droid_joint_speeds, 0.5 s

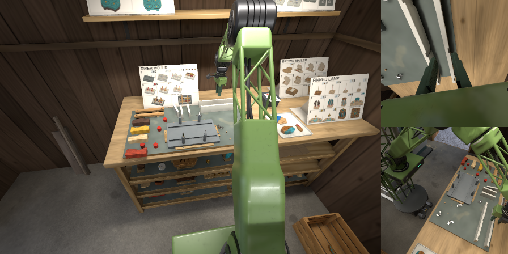R joints 10 45 82 0 54 78, 960 -164 961, -1 0 -100, 100 3 -1, 32. Torso joints 606. Base. Camera 23 182 1534, 73 -11 -67, -15 -99 0

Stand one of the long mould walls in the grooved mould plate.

[0.01, 0.05, 0.02, 0.01, -0.07, 0.03, 0.70, 0.000, 0.000, 0.000, 0.000]
